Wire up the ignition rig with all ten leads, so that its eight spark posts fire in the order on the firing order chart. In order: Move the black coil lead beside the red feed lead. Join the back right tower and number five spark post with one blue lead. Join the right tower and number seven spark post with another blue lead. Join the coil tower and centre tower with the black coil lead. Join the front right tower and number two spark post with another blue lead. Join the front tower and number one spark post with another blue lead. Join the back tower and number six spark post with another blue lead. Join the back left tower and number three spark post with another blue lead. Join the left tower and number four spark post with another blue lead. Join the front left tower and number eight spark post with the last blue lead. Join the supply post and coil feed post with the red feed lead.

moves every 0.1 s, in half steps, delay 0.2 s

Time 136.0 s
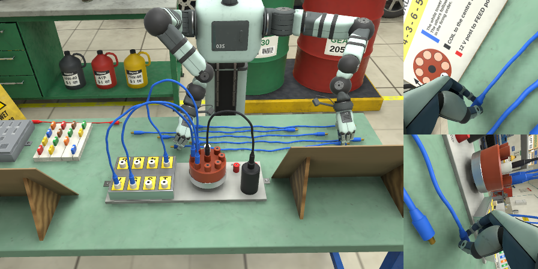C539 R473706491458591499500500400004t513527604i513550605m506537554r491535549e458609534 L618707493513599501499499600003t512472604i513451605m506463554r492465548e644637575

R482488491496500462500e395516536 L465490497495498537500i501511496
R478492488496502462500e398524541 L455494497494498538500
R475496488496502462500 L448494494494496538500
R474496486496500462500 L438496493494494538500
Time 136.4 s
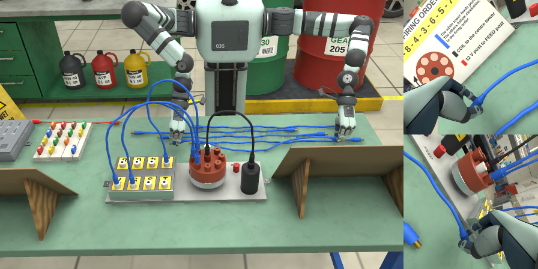C539 R471701489486599496500496400004t514527604i513550605m506538553r491536547e432609544 L611703492484599497496502600004t512473605i513450606m506462553r492464547e646638580

R472496483496500462500 L427496491494494538500
R468494478496502462500 L421496490494494538500
R465490476497502463500 L417490488493492536500
R463480474497502466500 L415482487493492533500
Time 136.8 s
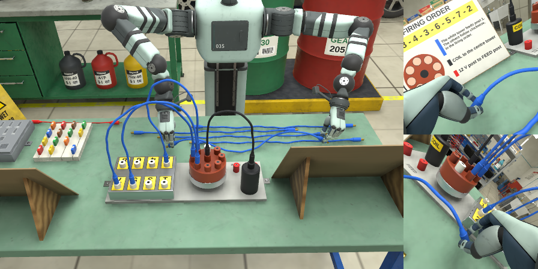C539 R466700485515599493498494400004t514527604i513550605m506538553r491536547e415617555 L596702490457590492491505599004t512473605i513450606m506462553r492464547e646640578

R461468471496502469500 L413470485493492529500e490512471
R459458467497500473500 L412460484493490526500e485512462
R457452464497500473500 L410454483493488526500e481510457
R465452461497502473500 L412452479493488526500
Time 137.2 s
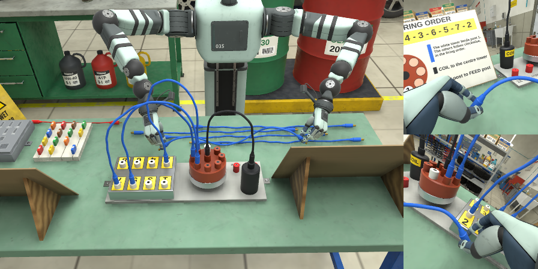C539 R458695479538592490495492400004t513527604i513550605m506538553r491536547e407622563 L577697486438577484483507598004t512473605i513450606m506462553r492464547e643642572

R475454462498502472500 L414454478492488527500
R485458459499504469500 L412456477490484528500
R496466457499508469500 L414462475491480530500
R505478456498514472500 L409466472493478529500
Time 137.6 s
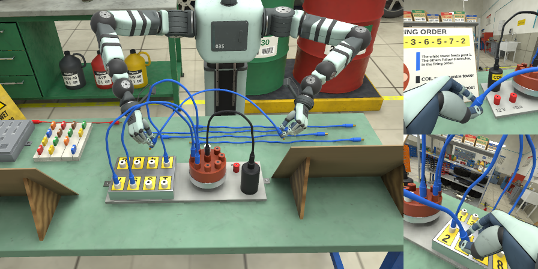C539 R451684470556582488492491401004t513527604i513550605m506538553r491536547e406624564 L557686481426562474473508596004t512473605i513450606m506462553r492464547e637644561

R509494456498520475500 L407470468493474526500e433526424
R508504454498526475500 L406474467494470523500e420534423
R510508453499528477500 L404476468493468522500t502488496i502512496
R512510453497528478500 L406480471493470522500t502489496i502511496
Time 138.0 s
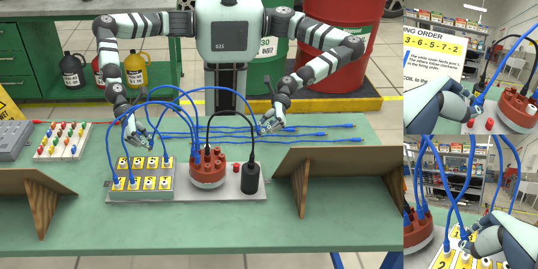C539 R452681460569569480479493402004t514527604i513550605m506538553r491536547e409627559 L536679474421545457454505589004t513473605i513451606m506462553r492464547e623649546

R513510455498528479500 L410486476495474518500t502486495i502513495
R516510456499526481500 L417492480496478515500t501489496i502511496
R523510456499522484500 L425496488496482512500t501489497
R531512460498516489500 L433500494497486509500
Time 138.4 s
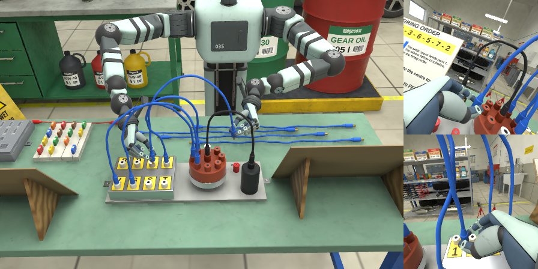C539 R454683449574557464459497409004t513527604i513550605m506538553r491536547e414632552 L516675467427532440437500577004t514473604i513451605m506462553r492464547e601653533

R536514467 L442504495497490509500
R531512475 L457504497497492507500
R520508487500500500500 L476504499
R511504495 L489504502500498500500
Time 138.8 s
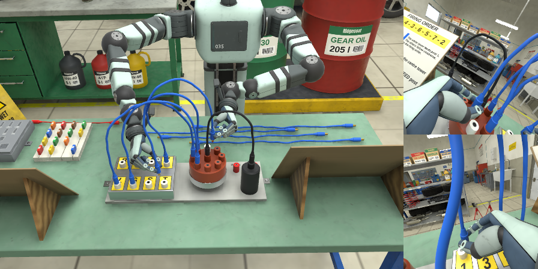C539 R460686440574552457450500413004t514527604i513550605m506538553r491536547e419635546 L503676465431526433430497571004t513473605i513451605m506462553r492464547e588654530

hold
hold
hold
hold
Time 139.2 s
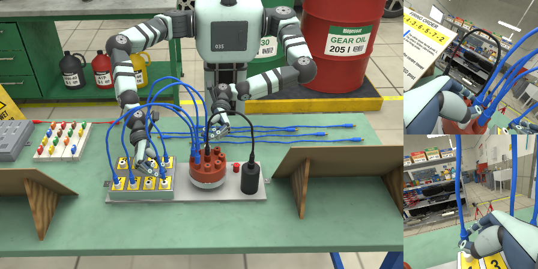C539 R462687438574552457450500413004t514527604i513550605m506538553r491536547e422636544 L499677465432525431428497570004t513473605i513451605m506462553r492464547e584654529

hold
R502496503 L506498501
R504494502 L507498503
hold
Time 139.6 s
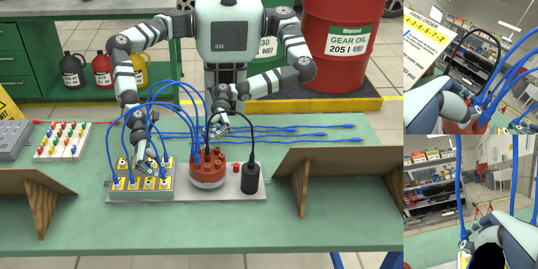C539 R462687438574552457450500413004t514527604i513550605m506538553r491536547e422636544 L500677464432525431428497570004t513473605i513451605m506462553r492464547e584654529

hold
R502498503
hold
hold
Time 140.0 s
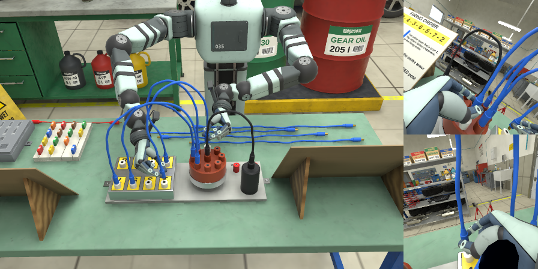C539 R462687438574552457450500413004t514527604i513550605m506538553r491536547e422636544 L500677465432525431428497570004t513473605i513451605m506462553r492464547e584654529

hold
hold
hold
hold
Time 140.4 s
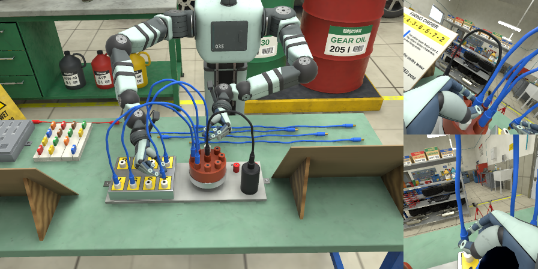C539 R462687438574552457450500413004t514527604i513550605m506538553r491536547e422636544 L500677465432525431428497570004t513473605i513451605m506462553r492464547e584654529

R501504504 L504504502
R501508504 L505510504
R501512504 L505512504
R502512503499500503500 L502514503
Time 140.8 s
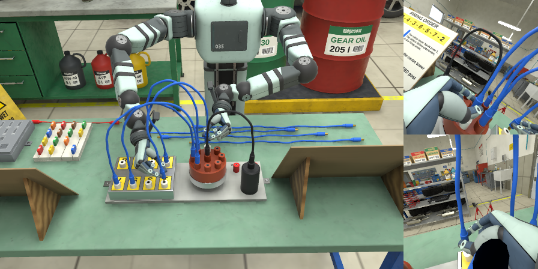C539 R462688438574552457450500413004t514527604i513550605m506538553r491536547e422636544 L500678465432525431428497570004t513473605i513451605m506462553r492464547e584654529

R505512504499500510500 L501514504498500497500
R507510503498500516500 L501512504494500494500
R505506504498500511500 L502508503496500493500
Rt500510497i501491497r500501500 L501506502t500486496i502512496
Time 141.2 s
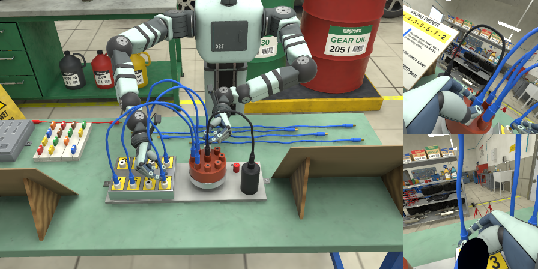C539 R462690438572555457450497413004t514527604i513550605m506538553r491536547e423637543 L500680465432525431428499570004t514473605i514451605m506462553r492464547e584653529

R501504502t500512496i501488496 L500504500500500500500t499484494i502515494
Rt500514495i502486495 Lt499482493i502517493
Rt501516494i503484494 L501504502t500480492i503519491
Rt501519493i504481492 Lt501478491i505522490
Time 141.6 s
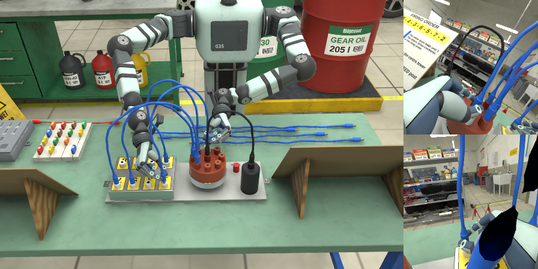C539 R463691438570557456450495413004t514528604i513550605m506538553r491536547e423637543 L500681465433524430428502570003t514472604i513451605m506462553r492464547e582652528

R502504503t501520492i504480491 L501502504
R505504504 L499502506i504522490
R504512507503500501500t500519492 L499510506502500499500
R503522508 L499520506
